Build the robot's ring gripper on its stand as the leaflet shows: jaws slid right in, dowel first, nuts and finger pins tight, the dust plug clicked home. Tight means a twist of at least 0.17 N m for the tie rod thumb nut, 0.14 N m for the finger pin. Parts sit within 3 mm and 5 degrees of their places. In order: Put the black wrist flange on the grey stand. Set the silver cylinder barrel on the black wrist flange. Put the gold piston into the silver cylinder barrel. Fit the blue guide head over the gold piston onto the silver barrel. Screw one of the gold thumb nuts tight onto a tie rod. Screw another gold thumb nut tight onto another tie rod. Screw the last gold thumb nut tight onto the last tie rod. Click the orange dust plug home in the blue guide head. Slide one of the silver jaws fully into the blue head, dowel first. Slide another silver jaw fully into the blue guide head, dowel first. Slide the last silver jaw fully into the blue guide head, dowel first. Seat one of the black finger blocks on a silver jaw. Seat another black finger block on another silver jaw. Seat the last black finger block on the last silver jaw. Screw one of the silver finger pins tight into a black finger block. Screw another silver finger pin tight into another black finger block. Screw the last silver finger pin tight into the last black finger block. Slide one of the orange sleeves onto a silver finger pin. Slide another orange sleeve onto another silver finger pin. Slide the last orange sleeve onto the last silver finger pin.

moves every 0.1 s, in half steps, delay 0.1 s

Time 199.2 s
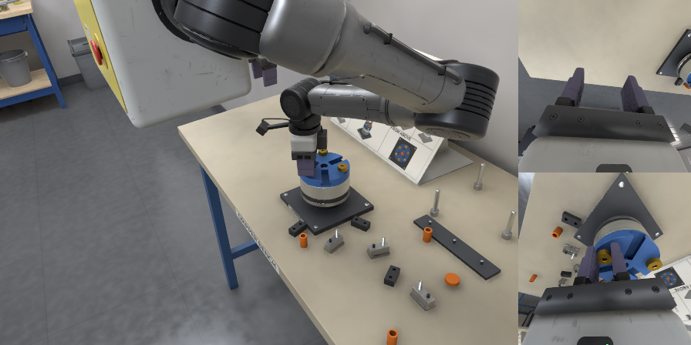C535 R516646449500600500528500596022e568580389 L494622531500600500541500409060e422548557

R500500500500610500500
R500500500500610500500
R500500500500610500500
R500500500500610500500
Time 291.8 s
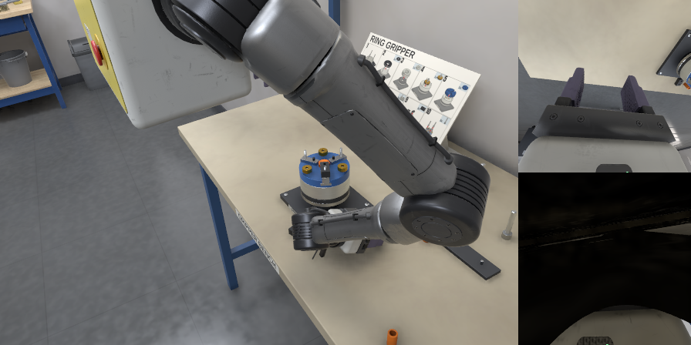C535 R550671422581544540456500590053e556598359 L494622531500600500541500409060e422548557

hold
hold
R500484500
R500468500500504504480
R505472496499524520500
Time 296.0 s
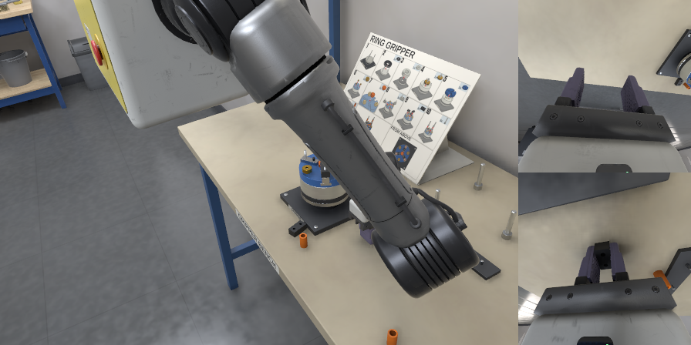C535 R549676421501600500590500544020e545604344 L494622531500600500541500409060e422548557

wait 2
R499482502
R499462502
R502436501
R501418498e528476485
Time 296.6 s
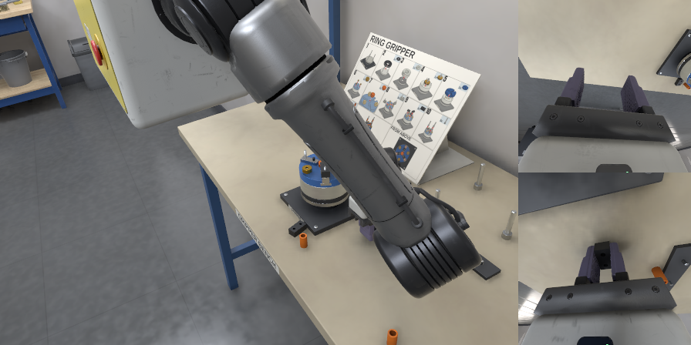C535 R549672422501600500590499544019e546603343 L494622531500600500541500409060e422548557

R501402498
R500398500
R496396507
R487402516499498502500
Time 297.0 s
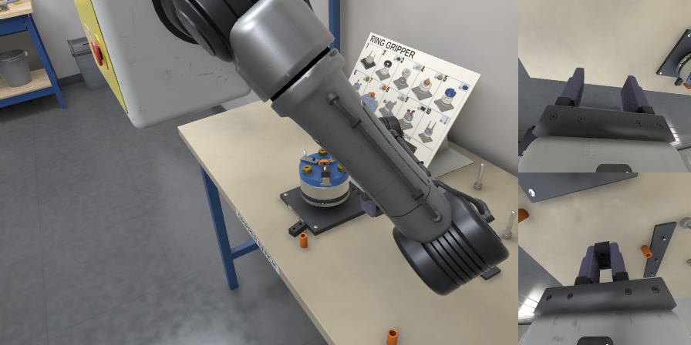C535 R549653421501600500590499544019e552598340 L494622531500600500541500409060e422548557

R471422539499486502500
R453446559499474502500
R440468577498466499500
R435484581500466500500
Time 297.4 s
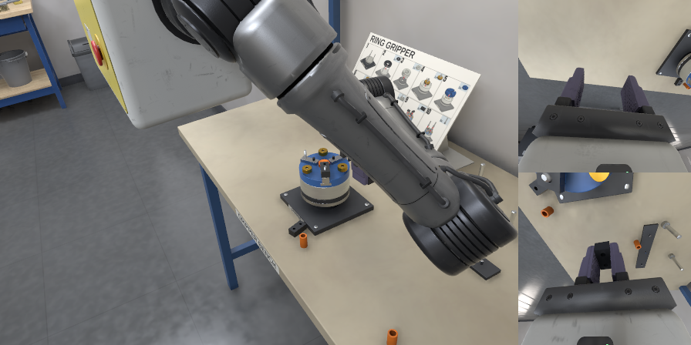C535 R543636428500600500585500552019e555597348 L495622531500600500541500409060e422548557

R432494582500466500500
R435496581500466500500
R438494576500468500500
R443494570502472501500
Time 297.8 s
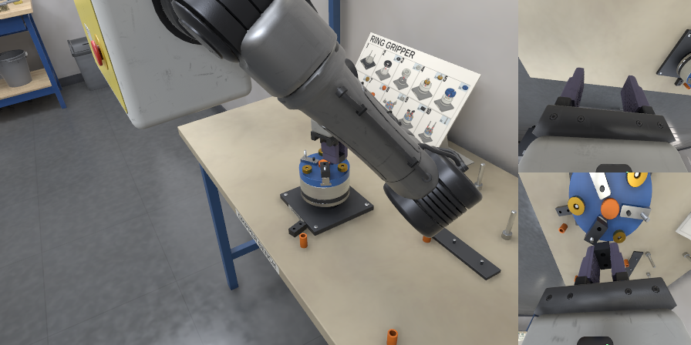C535 R530634445501600499570500571019e554600368 L494622531500600500541500409060e422548557

R454496557502476501500
R465500545500480500500
R479510527
R489518512500496500500
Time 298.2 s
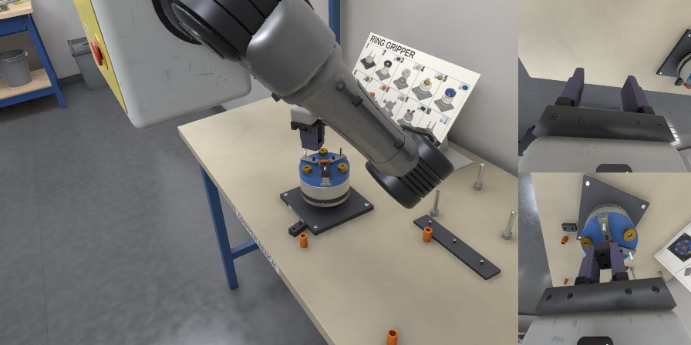C535 R520633458500600500556500583019e551600383 L494622531500600500541500409060e422548557

R496514503
R497506501
hold
hold
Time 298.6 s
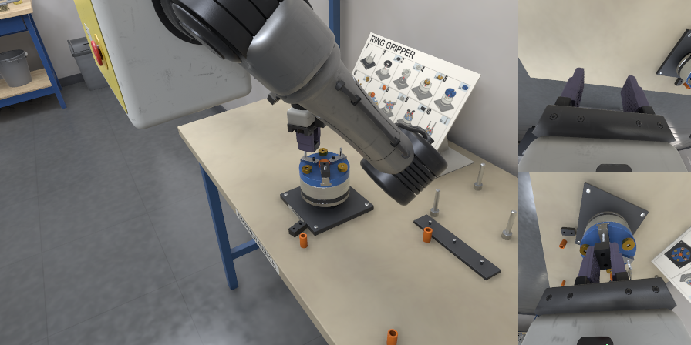C535 R518636459501600500554500584019e550601385 L494622531500600500541500409060e422548557

hold
R503504499
R503508499502502501500
R503512499
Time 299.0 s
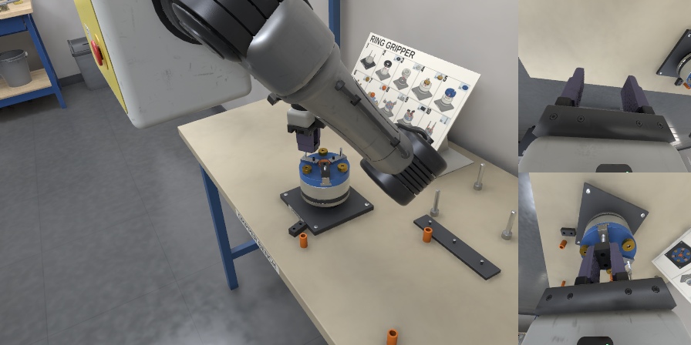C535 R519636459500600500554500584019e550601385 L494622531500600500541500409060e422548557

R500512500
R500510500
R500510500
R500510500
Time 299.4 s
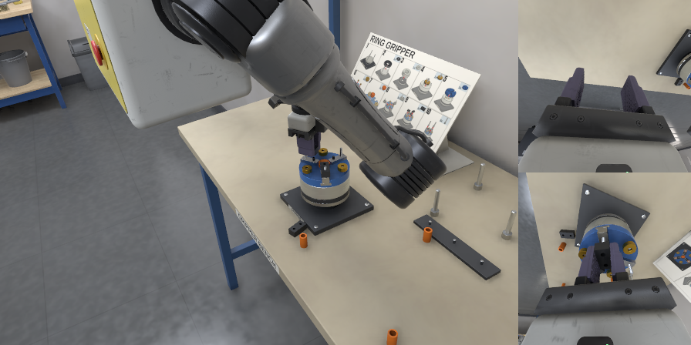C535 R519639459500600501555500583019e549601384 L494622531500600500541500409060e422548557

R500512500
R500512500
R500512500
R500510500
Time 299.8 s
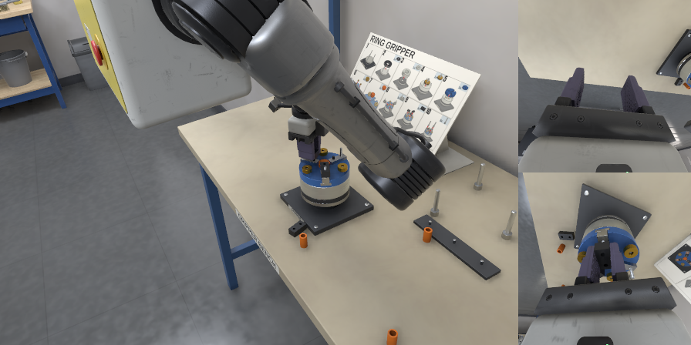C535 R519641459500600500555499583019e549602383 L494622531500600500541500409060e422548557

R500510500
R500512500
R501512498
hold
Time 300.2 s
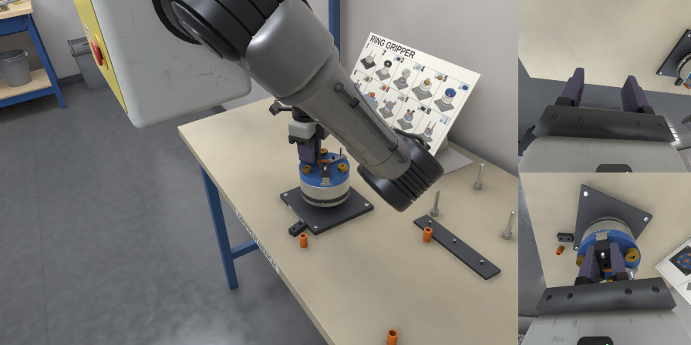C535 R519644459500600501555499583019e548602383 L494622531500600500541500409060e422548557

hold
hold
R500502500500500500510
hold
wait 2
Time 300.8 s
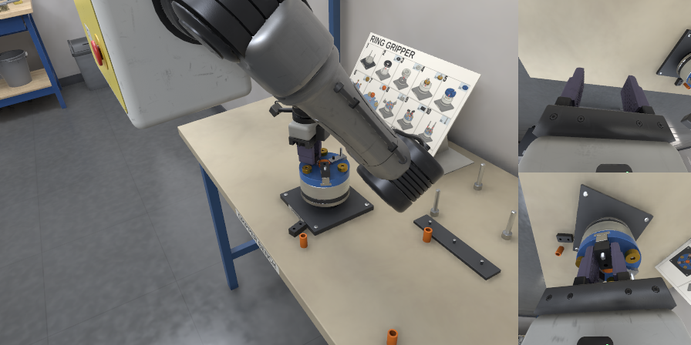C535 R519644459500600501555499583026e548602383 L494622531500600500541500409060e422548557

hold
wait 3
R500480500 L501504480500498500468
R502460496 L504510457500496500500
R511448483501502498500 L508516428500494500500
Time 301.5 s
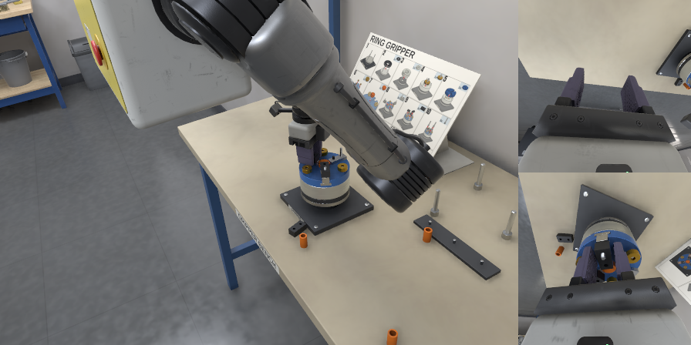C535 R518643459500600501555499583029e548602383 L494622530500600500542500409060e422549557

R522450466498506499530 L511520406500492500500
R536464440498510499500 L512524391500492500500
R547478419500512500500 L513524389500490500500
R555486404500514500500 L514526388500490500500
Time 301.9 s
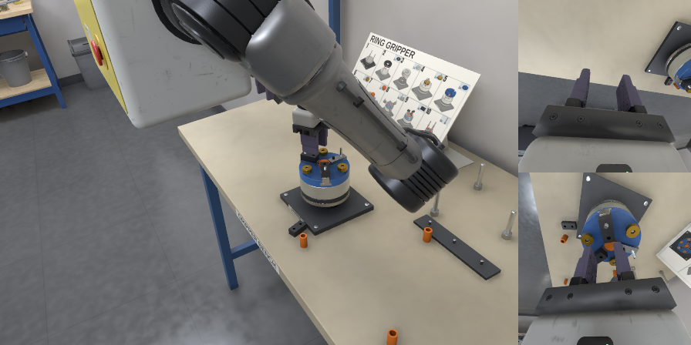C535 R523633453501600500558499581031e553600378 L496626512500600500547500412040e431559556

R557486404500516500500 L514526388500490500500e571572467
R555486407499516502500 L514524388500492500500
R555486407499516502500 L512522387500490500500
R555488404498514499500 L512524387500490500500
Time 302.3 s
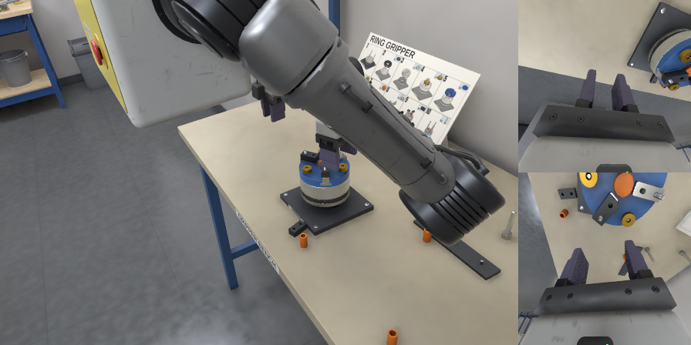C535 R534630433500600501567499574059e558596356 L499631489500600501553500415028e445574549

R555488403498514499500 L511524388498490499500
R556486405500516500500 L513524389498492499500e565570428
R556486405500516500500 L511524388500492500500e565566419
R555486404500514500500 L514524388500490500500e558564411
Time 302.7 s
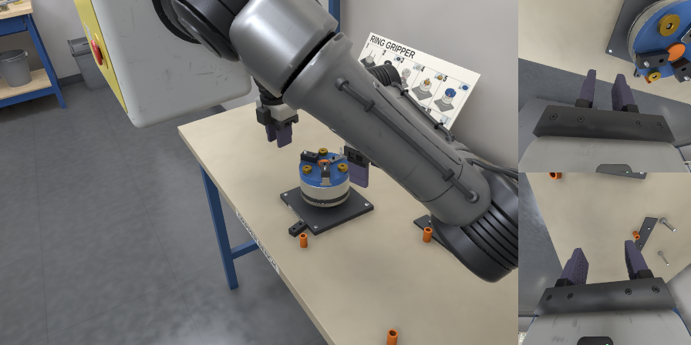C535 R546627413501600500574499567059e560587333 L502636465500600500559500419028e459590535

R556486405500514500500 L511526388499490502500e547560405
R554486406500516500500 L512536396500490500500e537552407
R554486411500516500500 L511548406500490500500e525544414
R546488420500512500500 L507564427498492499500e511536431
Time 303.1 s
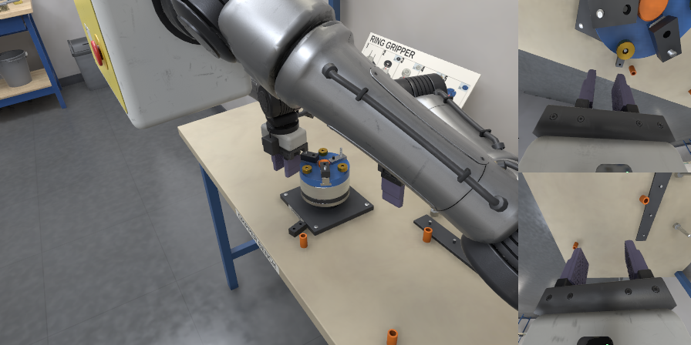C535 R557624394501600501581499558059e558573312 L504642443500600501564500423028e469602516

R539492435500510500500 L505576448e502526449
R529494454500508500500 L502580474
R519494467500506500500 L501574489
R511498483 L501560498
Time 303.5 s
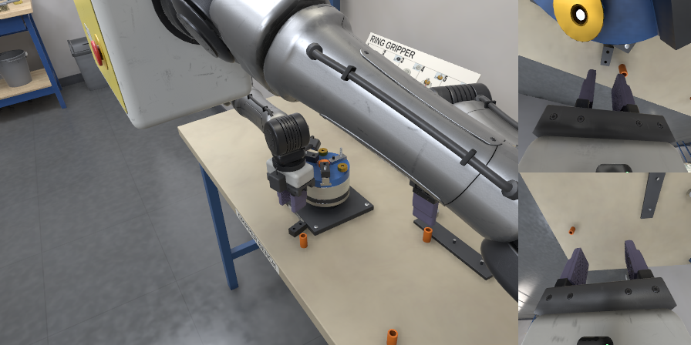C535 R565622379501600501586499552059e555561300 L506657430500600500567500426028e470608504

L500540500500500500500
L499520502
R499500502
hold
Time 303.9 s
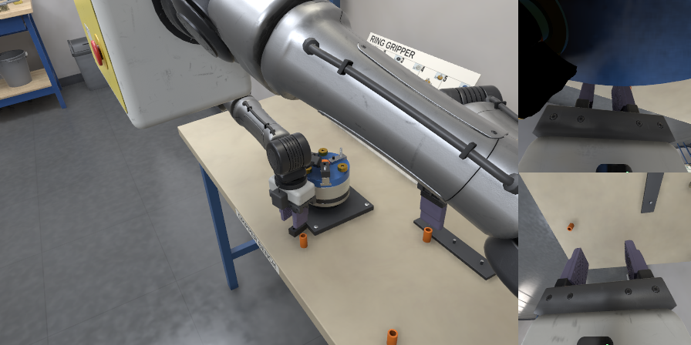C535 R567622377501600501586499551059e554558298 L506666430500600500567500426028e468610502

L502500501
L502502501
L502510501
L500520500500502500500
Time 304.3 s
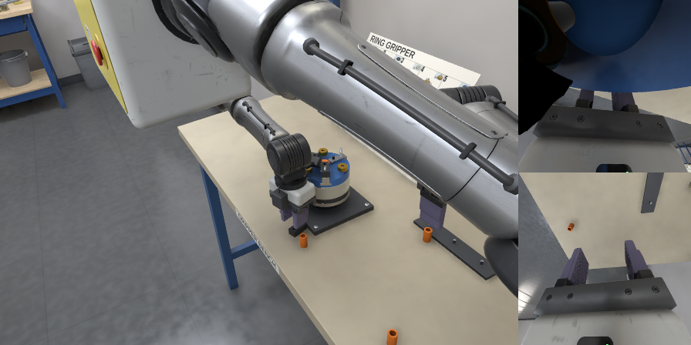C535 R567622377501600501586499551059e554559298 L506667430500600500567500426028e468610502

L501524498
L501520498
hold
L500504500
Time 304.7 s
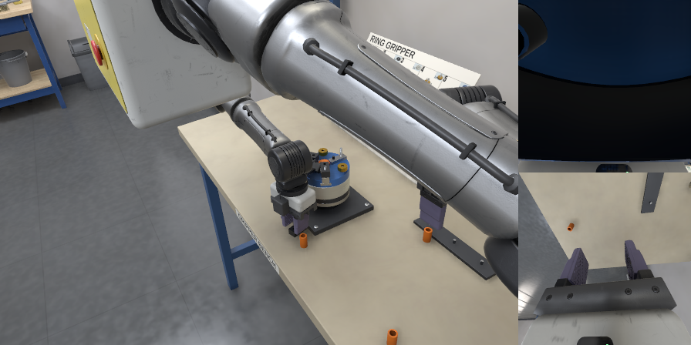C535 R567622377501600500586499551059e554559298 L506671430500600500566500425028e468611501

hold
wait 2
L498502499
L498506499
L498510499e504498502
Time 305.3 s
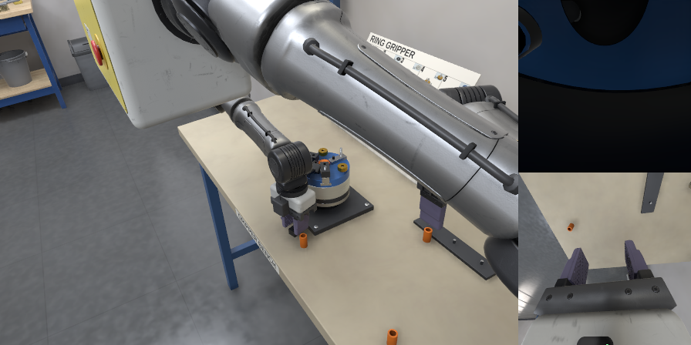C535 R567622377501600501586499551059e554559298 L506672430500600500566500425028e468611501

L498510499
L500510500
L500510500
L500510500
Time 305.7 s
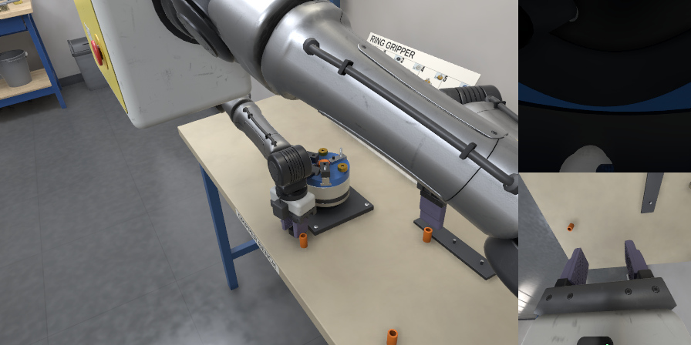C535 R567622377501600501586499551059e554559298 L506674430500600500566500425028e468611501

L500508500
hold
L500502500
hold
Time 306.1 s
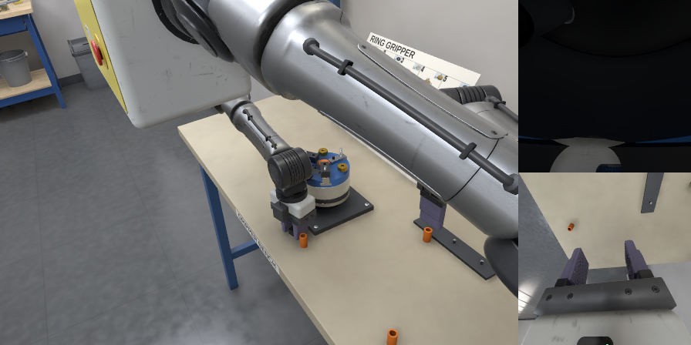C535 R567622377501600501586499551059e554559298 L506675430500600500566500425028e468611500

hold
L500500500498500499472
hold
hold
hold
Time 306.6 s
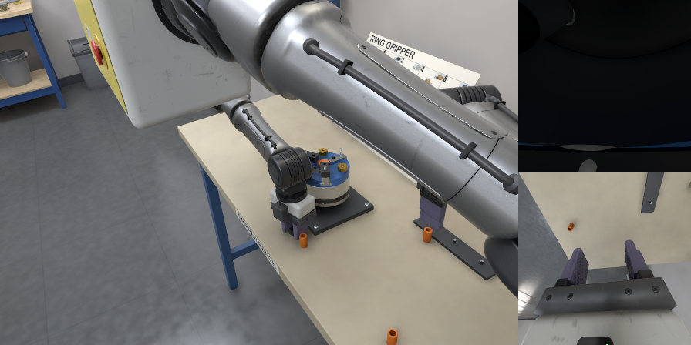C535 R567622377501600501586499551059e554559298 L506675430500600499566499425027e468611500

hold
hold
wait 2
L500482500
L500462500
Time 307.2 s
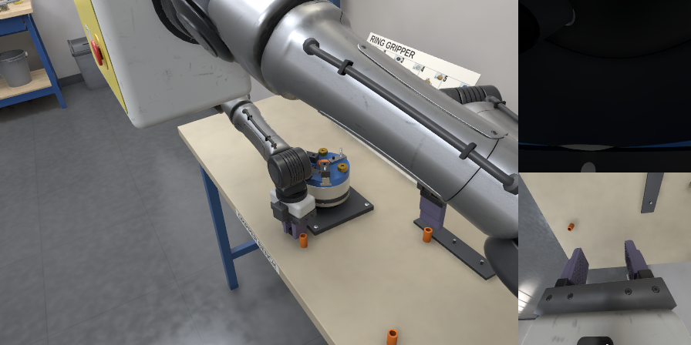C535 R567622377501600501586499551059e554559298 L506675430500600499566499425019e467611500

L502436501
L502418501e517488516
L500404500e523486517
L500398500e526486511
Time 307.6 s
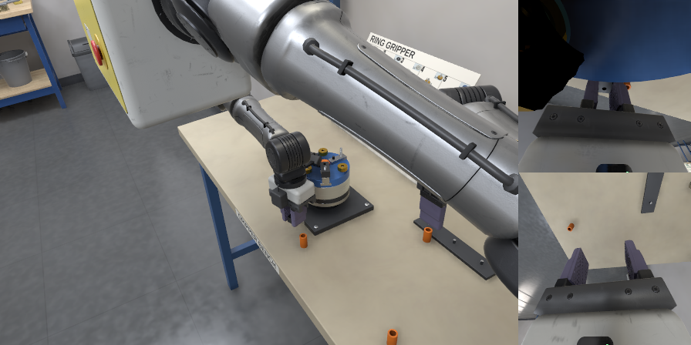C535 R567622377501600501586499551059e554559298 L506663430501600499566499425019e469610503

L503396504e526486507
L509400509502502501500e530482507
L530420529502508501500
L551444549500516500500
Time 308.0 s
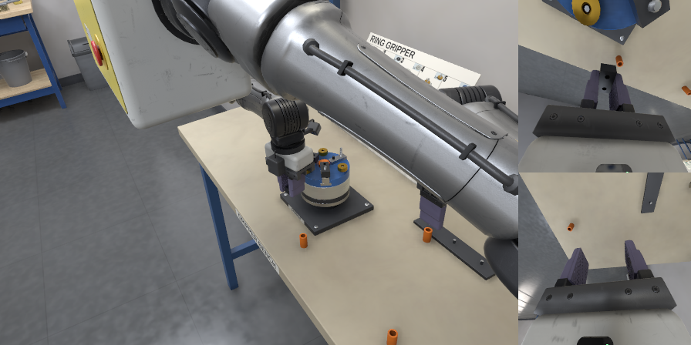C535 R567622377501600501586499551059e554559298 L506642431501600499566499425019e474606506

L566468568500520500500
L570484573500520500500
L571492571500518500500e521454551
L569494570500518500500e521454547
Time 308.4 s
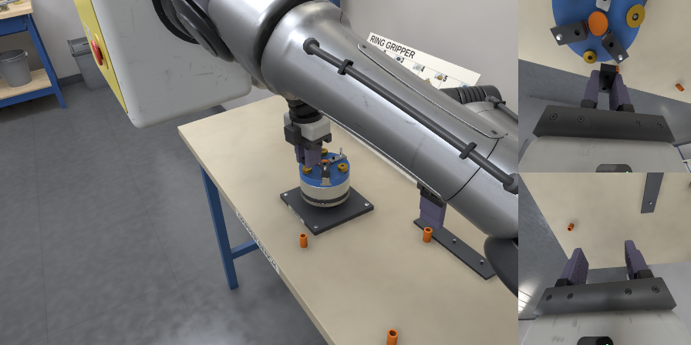C535 R567622377501600501586499551059e554559298 L518634443500600499556499417019e480598515

L561494561498518499500
L547498549498514499500
L530508529501508498500
L515518515
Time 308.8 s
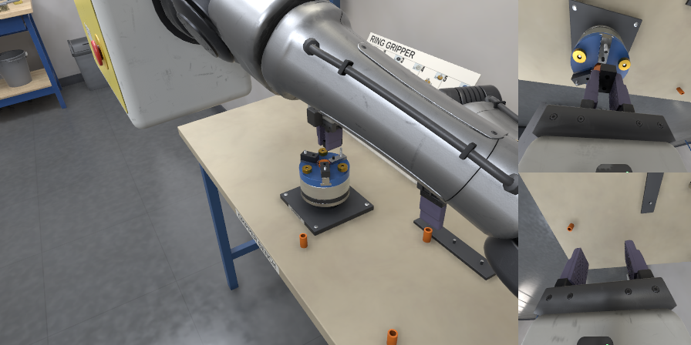C535 R567622377501600501586499551059e554559298 L531633456500600498545498411019e483591523

L504516505
hold
hold
hold
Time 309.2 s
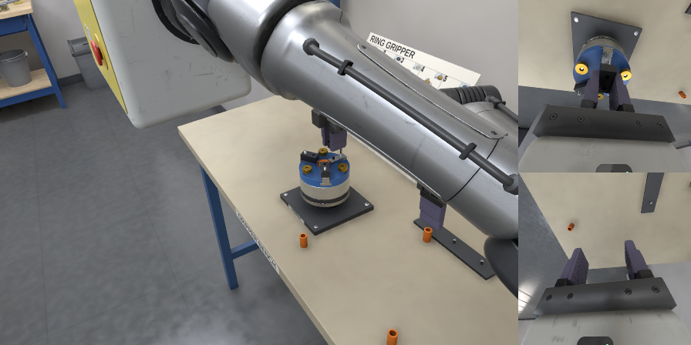C535 R567622377501600501586499551059e554559298 L533636458501600499544499410019e483590523

hold
L500504500499500502500
L501508498
L501510498499498502500
L501512498
